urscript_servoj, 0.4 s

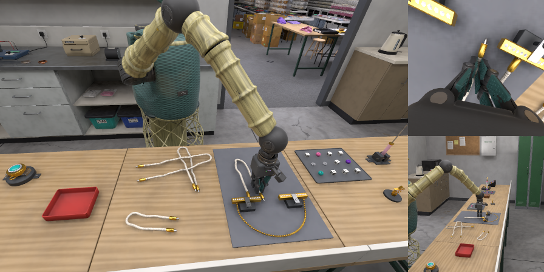R joints 129 -11 17 84 -9 -46 -139, 814 47 22, -1 -1 -100, -26 -96 1, 7. Torso joints 544. Base. Camera 1123 -371 625, -69 39 -61, 47 88 2
servoj([2.2551, -0.1975, 0.3045, 1.4607, -0.1610, -0.8027, -2.4183])
rq_move(238)
set_torso([0.544])
set_base([0.000, 0.000, 0.0000])

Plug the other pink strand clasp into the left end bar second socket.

servoj([2.2628, -0.1989, 0.3073, 1.4682, -0.1595, -0.8042, -2.4151])
rq_move(255)
